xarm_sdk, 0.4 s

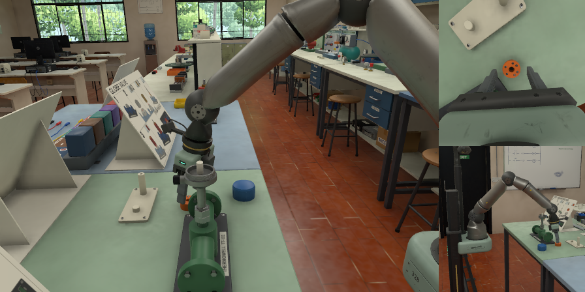R 570 -269 44, 18 -9 -98, -45 -89 0, 65. Camera 499 429 428, -1 -93 -36, -100 2 -2
arm.set_servo_cartesian([570.1, -268.9, 44.3, -179.9, -11.9, -26.8])
arm.set_gripper_position(500)

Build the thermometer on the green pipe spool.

arm.set_servo_cartesian([574.5, -271.1, 23.1, -179.9, -12.0, -26.7])
arm.set_gripper_position(477)
